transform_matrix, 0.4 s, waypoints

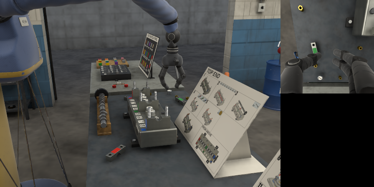R 878 -26 116, 0 0 -100, -100 0 0, 35, tips 0 -29 176, 15 28 178, -15 27 178. Base. Camera 561 -1335 513, 10 94 -31, 99 -11 -2
matrix: 0.002 -1.000 -0.003 0.878 -1.000 -0.002 -0.002 -0.026 0.002 0.003 -1.000 0.116; gripper: 0.035; thumb: 0.000 -0.029 0.176; index: 0.015 0.028 0.178; middle: -0.015 0.027 0.178
base: 0.000 0.000 0.000

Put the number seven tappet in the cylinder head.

matrix: 0.047 -0.999 0.001 0.909 -0.999 -0.047 0.001 0.129 -0.001 -0.001 -1.000 0.086; index: 0.015 0.029 0.178; middle: -0.015 0.028 0.178
